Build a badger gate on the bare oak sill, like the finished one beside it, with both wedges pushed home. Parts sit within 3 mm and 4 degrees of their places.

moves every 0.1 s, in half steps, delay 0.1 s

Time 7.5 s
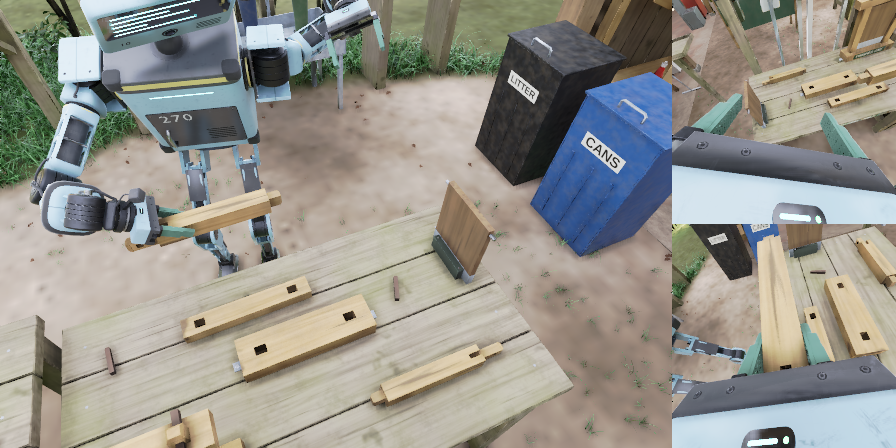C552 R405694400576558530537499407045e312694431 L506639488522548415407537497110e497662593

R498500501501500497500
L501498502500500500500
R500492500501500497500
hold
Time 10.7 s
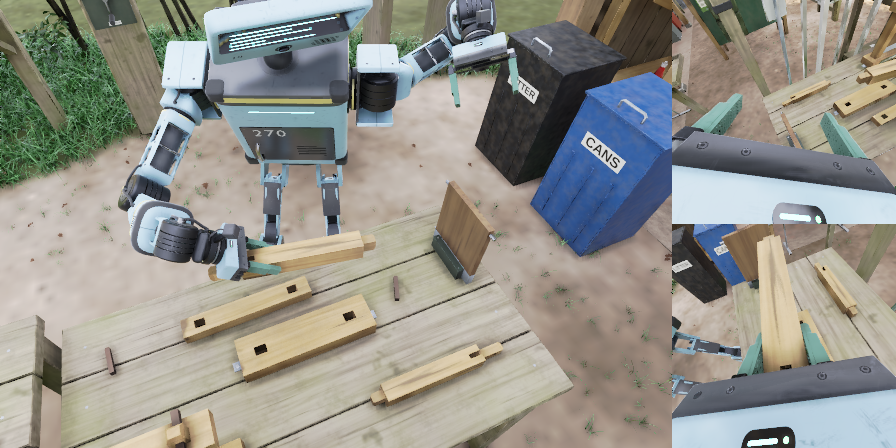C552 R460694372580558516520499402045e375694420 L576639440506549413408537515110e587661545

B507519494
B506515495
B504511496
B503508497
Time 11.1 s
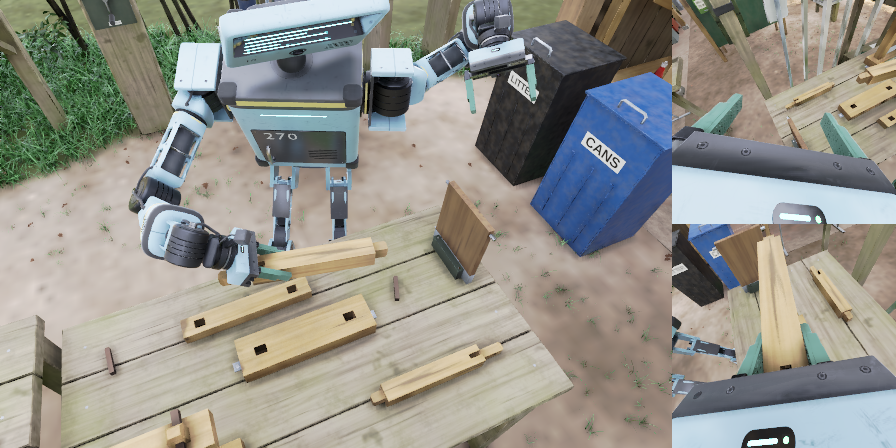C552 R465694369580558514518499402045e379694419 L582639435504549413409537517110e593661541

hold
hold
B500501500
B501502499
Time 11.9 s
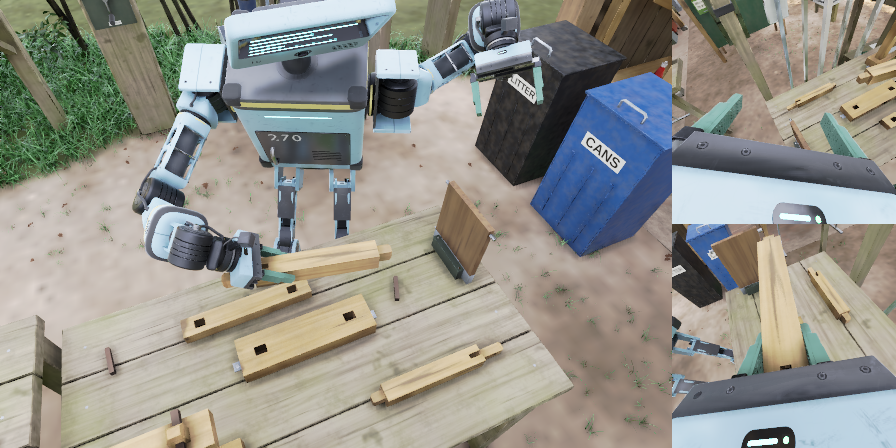C552 R467694368580558514517499402045e382694419 L584639433504549413409537517110e597661538

B502506498
B503507498
B503507497
B503508497
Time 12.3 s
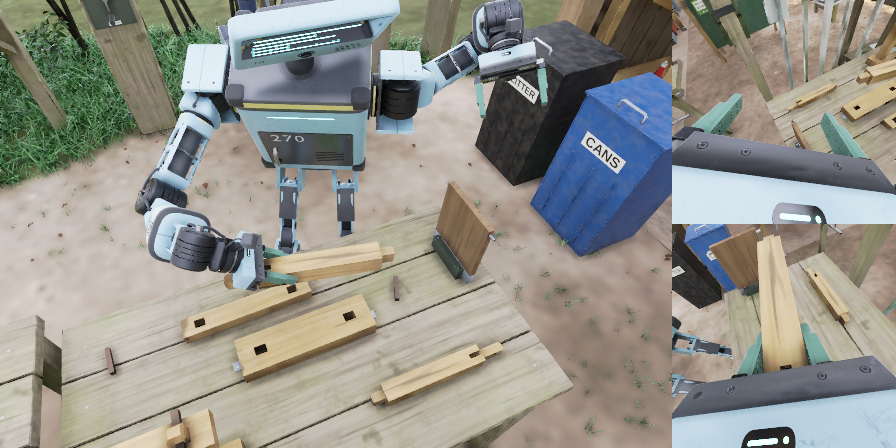C552 R469694367580558513517499401045e384694418 L587639431503549413409537518110e600661536

B503508497
B503509497
B503509497
B504510497
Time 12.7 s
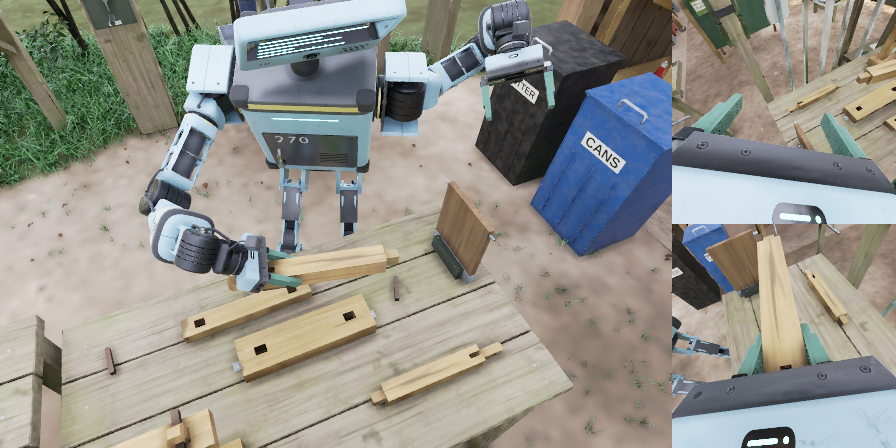C552 R471694365581558513516499401045e387694417 L589639428502549413409537519110e604661533

B504510497
R500498500 B504510496
B504510496
B504510497
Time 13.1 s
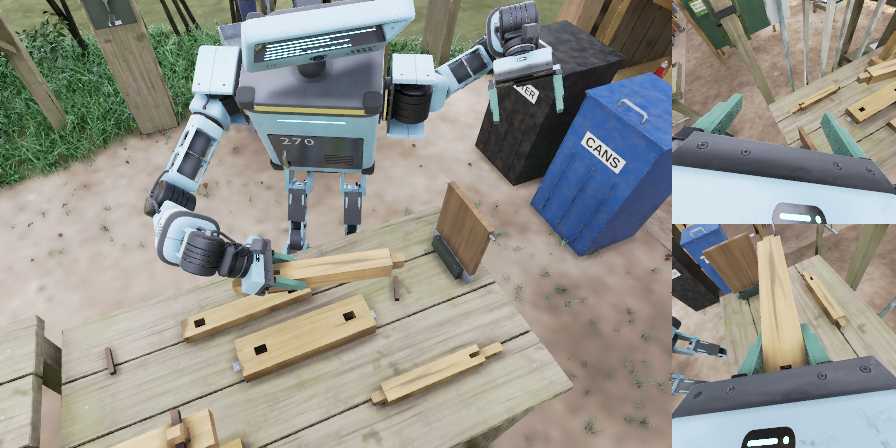C552 R473694363581558512515499401045e390694416 L592639425501549413409537519110e607661530

B504510497
B504510497
B504510496
B503510497
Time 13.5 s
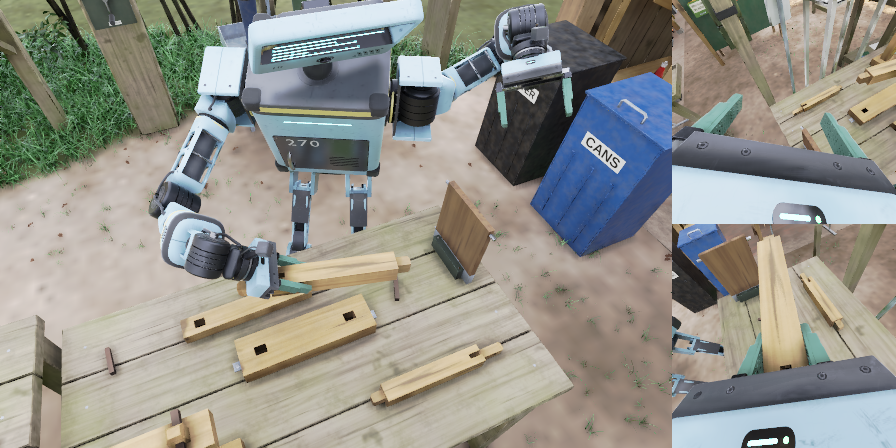C552 R477694361581558511514499401045e394694415 L596639422500549413409537520110e613661526

B503509497
B503509497
B503508497
B503508497
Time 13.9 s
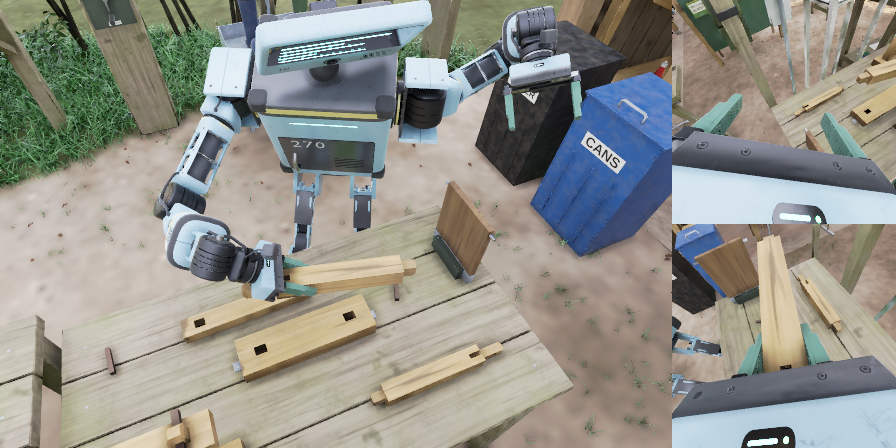C552 R479694360581558510513499401045e397694414 L599639419500549413410537521110e617661523

B503507498
B503506498
B502506498
B502505498
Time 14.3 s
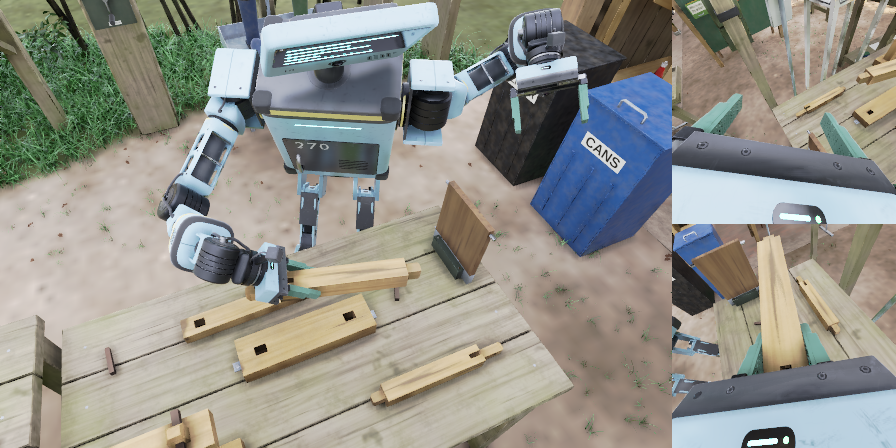C552 R481694358581558510512499401045e399694413 L602639417499549413410537522110e620661521

B501504499
B501503499
B501503499
hold
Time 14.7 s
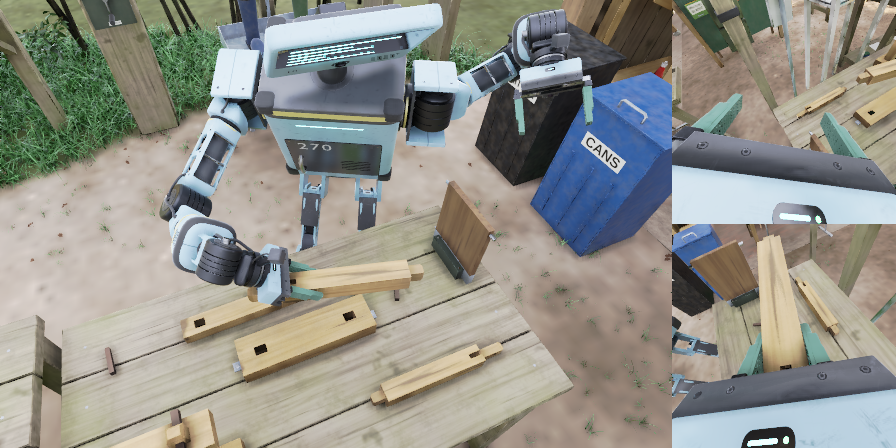C552 R482694358581558509512499401045e400694413 L603639416499549413410537522110e621661520

hold
hold
hold
hold
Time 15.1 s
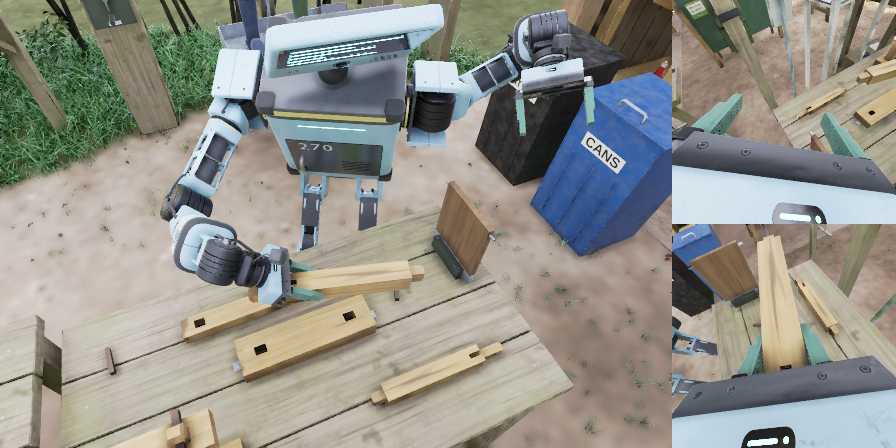C552 R482694357581558509512499401045e400694413 L603639415499549413410537522110e621661520

R500498500
hold
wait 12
R500478500504504499500 L495514485503506503472
R500452500510510499500 L491532467507514508500
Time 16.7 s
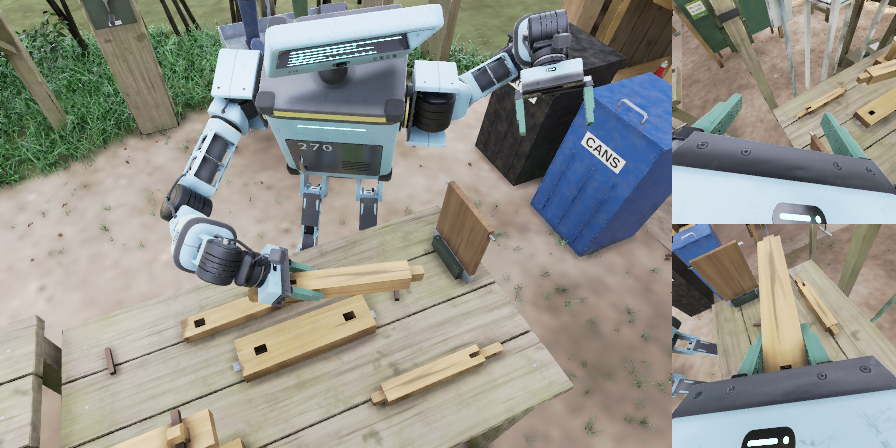C552 R482693357581558509511501401045e400693412 L603640414497550413410536524107e622661519

R503420497519516500500 L486554446511524513500
R505400496528524501500 L480570429514530516500
R507382496533530504500 L475582418515536518500
R506376494537534504500 L473588414515536518500
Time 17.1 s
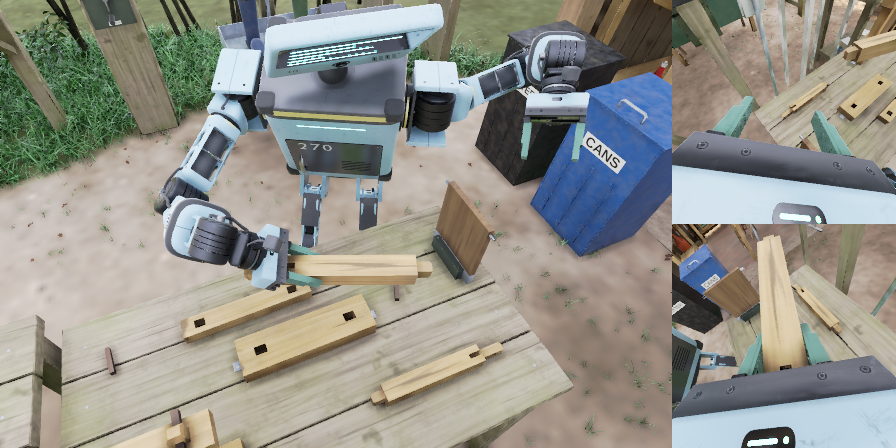C552 R483676357581559506496515401045e401686410 L599652402477556420413525542082e627662512

R508370493539536502500 L475590411512534517500
R509372495537536503500 L475590413509532516500
R507380496530534503500 L477590413509528514500
R506396498523528501500 L477588413506524513500
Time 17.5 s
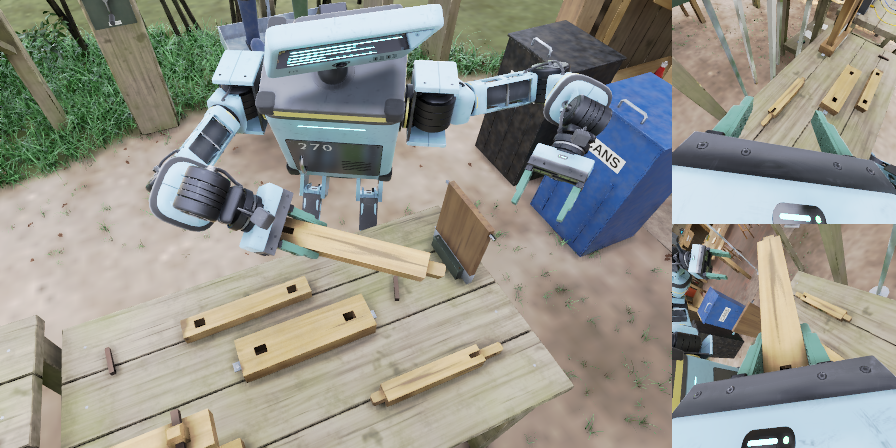C552 R485649356579561501470540414045e404666406 L594671383451557434424510565082e634663494

R503422497516518499500 L477590413503520509500
R502448499509510497500 L479590412501518508500
R500474500503506497500 L481590411500514506500
L482588413500512506500
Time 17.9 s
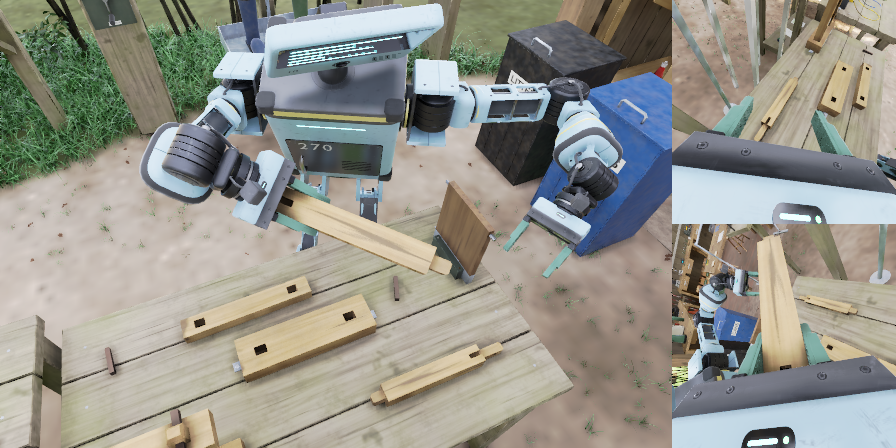C552 R485635356579562497459549423045e409652405 L589690364437555445435502576082e638663474

R499498498499500498500 L482582420499510504500
R500498500 L484572427499508504500
L488554445499504503500
L493534466498502501500
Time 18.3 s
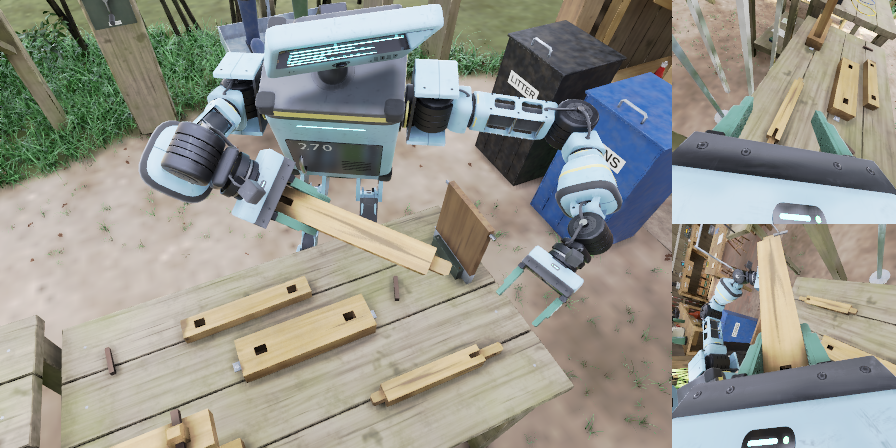C552 R485635355579562497458549423045e409652405 L585708346431552449441500581082e635667450

L497516484
hold
hold
hold
hold
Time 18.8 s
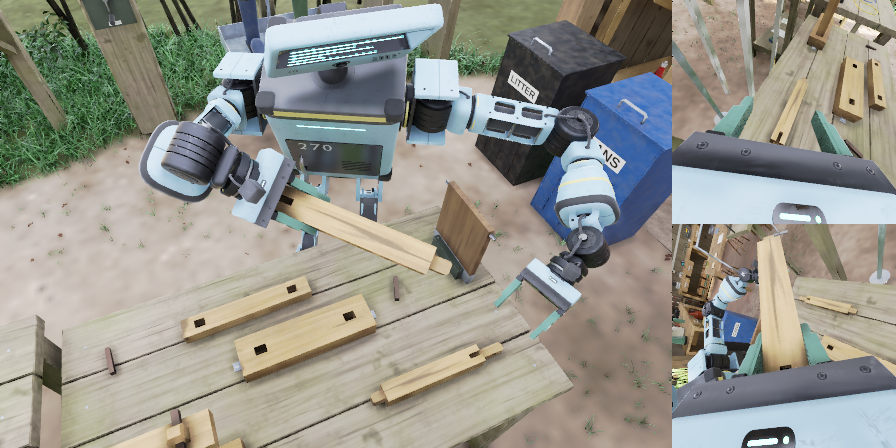C552 R485635355579562497459549423045e409652405 L585710344431552449441501581082e634667448

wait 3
B500499500
L500498500 B502496500
L500498500 B504492500
B507488499
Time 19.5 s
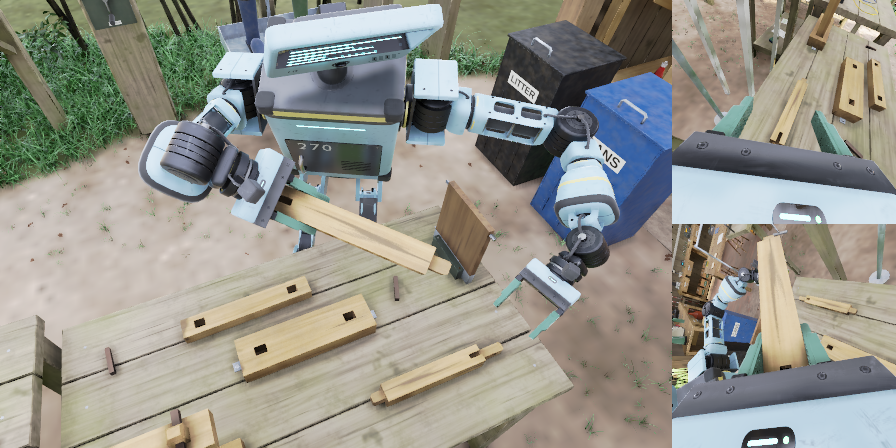C552 R485635355579562497458549423045e408652405 L584710344431552449441500581082e634667447

B509484499
B511480499
B512476499
B514472499
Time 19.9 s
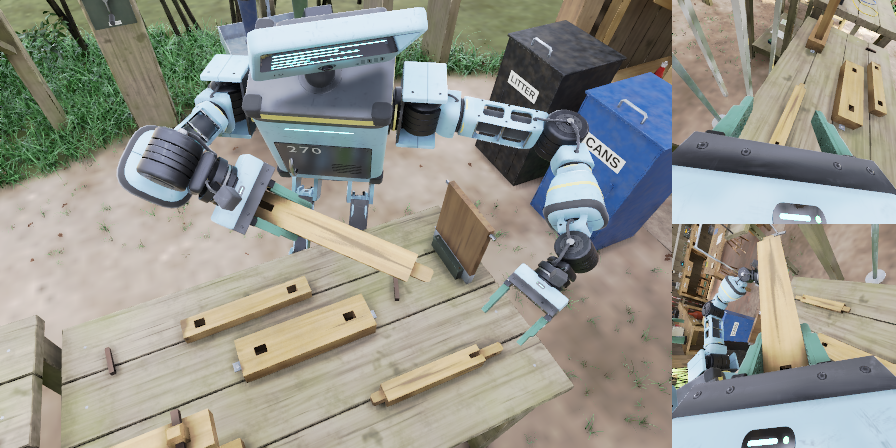C552 R475635351579562497458549423045e398652402 L574710340431552449441500581082e624667443

B515470499
B517467499
L500500500 B518466498
B519464498
